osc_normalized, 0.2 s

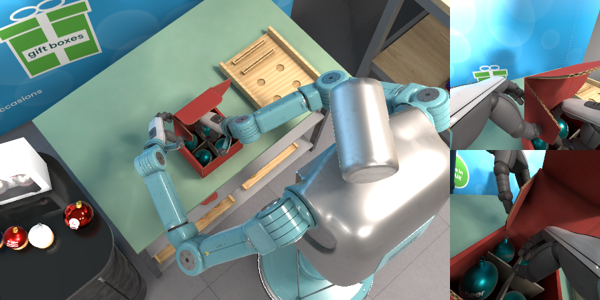R 501 168 79, 12 22 -97, 98 10 15, 18, tips 16 30 123, 23 63 125, 7 64 125. L 539 244 163, -1 -65 -76, -100 7 -4, 57, tips 16 -10 125, 21 -82 125, 4 -82 125. Base. Camera -113 542 1736, 30 -22 -93, -60 -80 0

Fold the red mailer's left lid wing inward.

[0.001, 0.002, 0.022, 0.000, 0.000, 0.000, 0.38, 0.000, 0.000, 0.000, 0.000, 0.000, 0.000, 0.000, 0.000, 0.000, 0.028, 0.139, -0.002, 0.000, 0.000, 0.000, -0.20, 0.000, 0.000, 0.000, 0.000, 0.000, 0.000, 0.000, 0.000, 0.000, 0.000, 0.000, 0.000]
